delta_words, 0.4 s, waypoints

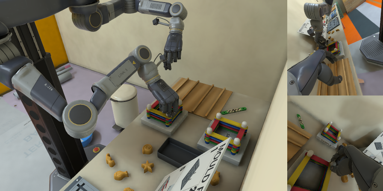R 59 520 608, 0 100 0, 75 -1 -67, 11, tips 15 33 125, 24 58 126, 6 58 125, -10 40 64, -21 39 58. L 92 456 880, 0 100 0, 32 0 95, 53, tips 15 -13 124, 24 -81 126, 6 -80 125, -10 -41 66, -21 -39 59. Base. Camera 1397, -4 58 81, 100 7 0

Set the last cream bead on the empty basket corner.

R down 4 tipaway 1 close 11t500504499i499497499m500499500r500500500l500500501 L near 1 tipaway 0t500500500i500500500l499500500 B500501500
